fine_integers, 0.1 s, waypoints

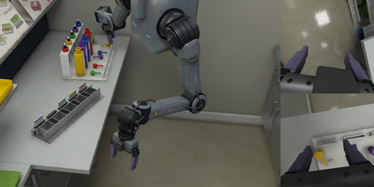R -71 -787 89, -15 9 -99, 51 86 0, 77. L 343 351 165, 16 7 -99, 42 -91 0, 94. Base. Camera 693 1193 1183, -36 -72 -60, -90 44 1
-7107,-78679,8875,-7839,-28683,-641,7699,34284,35147,16506,-30201,-6688,-2616,9400,0,0,0

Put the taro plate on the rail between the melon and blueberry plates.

-7302,-78742,5622,-7723,-28759,-648,7699,34305,35136,16589,-30196,-6624,-2597,9400,13,5,6
